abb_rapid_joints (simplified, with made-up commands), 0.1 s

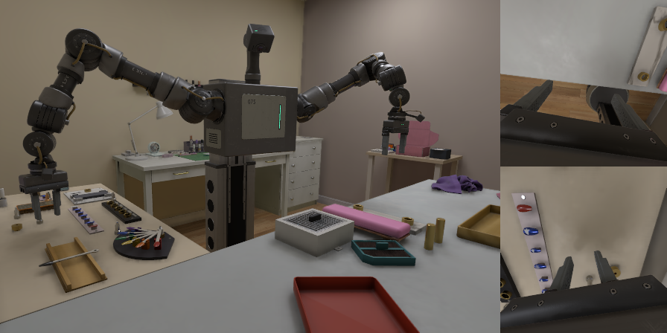R joints 24 122 -98 101 -18 19 -118, 42 -733 53, 0 0 -100, 30 -95 0, 40. L joints -35 129 34 119 -67 23 146, 433 419 212, 0 0 -100, 0 -100 0, 110. Torso joints 669. Base. Camera 1108 -757 365, -80 57 -18, 58 82 2
T_ROB_R: MoveAbsJ [23.6,122.4,-98.1,101.1,-17.6,18.9,-117.7], v10, fine, tool0;
T_ROB_R: g_MoveTo 40.0;
T_ROB_L: MoveAbsJ [-35.3,128.9,33.6,118.9,-66.9,22.7,146.2], v10, fine, tool0;
T_ROB_L: g_MoveTo 110.0;
Set_torso [668.5];
Set_base [0.0,0.0,0.0];

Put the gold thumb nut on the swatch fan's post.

T_ROB_R: MoveAbsJ [23.4,122.8,-97.8,101.3,-17.8,19.1,-117.7], v20, fine, tool0;
Set_base [-0.1,0.0,0.0];
